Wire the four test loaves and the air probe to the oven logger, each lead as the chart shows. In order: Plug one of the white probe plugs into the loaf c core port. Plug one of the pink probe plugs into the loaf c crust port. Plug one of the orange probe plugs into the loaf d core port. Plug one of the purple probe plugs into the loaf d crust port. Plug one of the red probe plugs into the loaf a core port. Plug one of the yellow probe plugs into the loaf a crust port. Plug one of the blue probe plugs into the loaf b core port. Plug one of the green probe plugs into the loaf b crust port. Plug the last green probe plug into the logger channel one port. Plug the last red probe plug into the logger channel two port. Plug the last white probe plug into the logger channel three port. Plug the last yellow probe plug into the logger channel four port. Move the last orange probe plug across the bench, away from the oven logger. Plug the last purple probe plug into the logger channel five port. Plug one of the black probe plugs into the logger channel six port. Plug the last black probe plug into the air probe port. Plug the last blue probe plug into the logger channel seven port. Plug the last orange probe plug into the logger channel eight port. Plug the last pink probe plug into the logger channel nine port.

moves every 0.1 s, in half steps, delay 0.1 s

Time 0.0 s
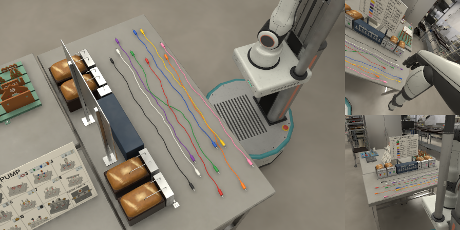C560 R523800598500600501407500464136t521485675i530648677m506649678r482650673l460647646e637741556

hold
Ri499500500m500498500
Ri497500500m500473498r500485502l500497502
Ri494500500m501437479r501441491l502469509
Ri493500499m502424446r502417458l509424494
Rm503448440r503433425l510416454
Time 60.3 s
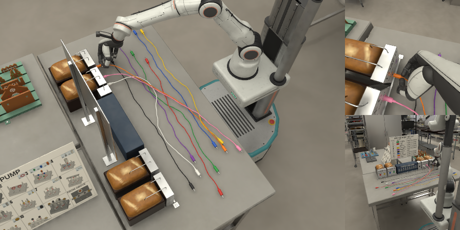C560 R422884546479581445458543580000t524552655i526579658m509561605r486557594l470556585e550784556

Rt501503498i501496497m500500498r500500498l500500498
Rm500500496r500501496l500500497
Rt501504499m500500496l501500496
R500498498i500497499m500500496r500501497
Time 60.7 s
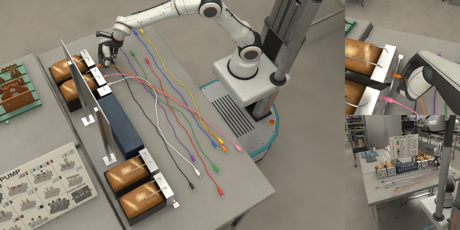C560 R422885546479581445458543580000t524553654i526577656m509562602r486558590l470556582e550784556

R496496496l501501498
R494496494
R492496494t501503499
R488496492i501496499
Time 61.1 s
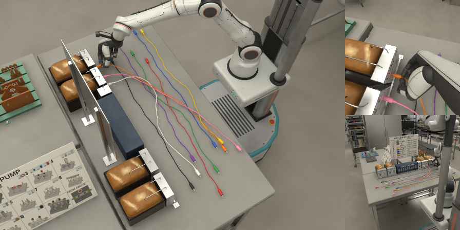C560 R421885546479581445459543580000t523553654i526578656m509562599r486558588l470557580e550784556

R486494490
R486494488
R486494486
R494498490
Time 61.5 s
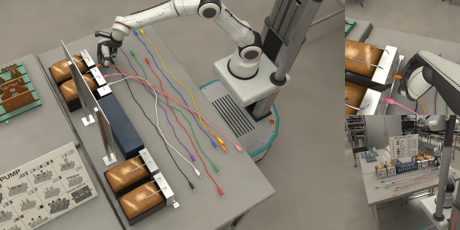C560 R420884546479581445458543580000t520552654i527578657m509562599r486558588l470557580e549785556

R504498496
R508498500
R508498502
hold
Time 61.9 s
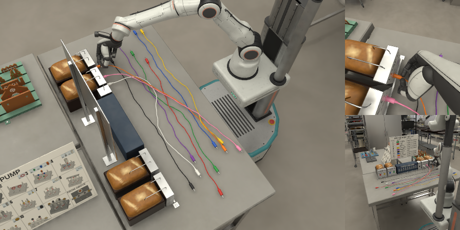C560 R420884545479581445458543580000t523552655i527577657m509562599r486558588l470557580e550784556

R504498500
Rt501505498i500495498m500501499r500500499l500500499
Rt501506498m500501497r500501497l500500497
Rt501506497i501495497m500500496r500501496
Rt501507497i501494497m500500496r499501496l500501497
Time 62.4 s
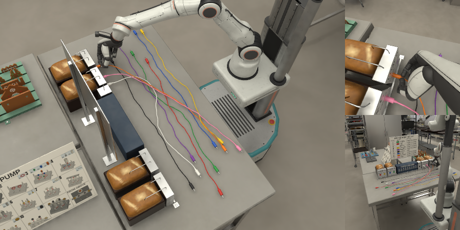C560 R421884546479581445458543580000t524553655i526577657m509562597r486559586l470557578e550784556

Rm500500497
R502498498t501504498i501498498m500500501r500500501l501500500
Rt500497499i499506499m500500503r500501504l500500504
Rt500492501i498511500m500500511r500499506l501498507
